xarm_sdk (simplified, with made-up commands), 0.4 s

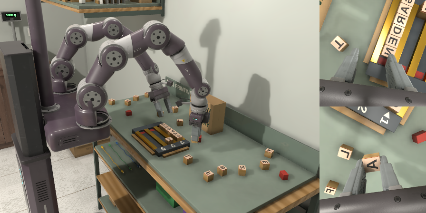R 456 -313 917, 3 7 -100, 80 60 7, 29. L 483 -38 909, 12 -45 -89, -98 -19 -4, 52. Base. Camera -264 -1144 1526, 50 77 -40, 84 -53 2
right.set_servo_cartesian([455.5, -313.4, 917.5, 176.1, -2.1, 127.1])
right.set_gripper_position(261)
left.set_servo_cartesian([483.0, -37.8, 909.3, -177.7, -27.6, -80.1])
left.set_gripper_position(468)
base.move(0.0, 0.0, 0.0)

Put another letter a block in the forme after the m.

right.set_servo_cartesian([440.8, -273.8, 920.3, 179.5, 1.0, 165.9])
right.set_gripper_position(172)
left.set_servo_cartesian([544.8, 75.5, 909.8, -174.5, -26.1, -69.8])
base.move(0.0, -0.2, 0.0)
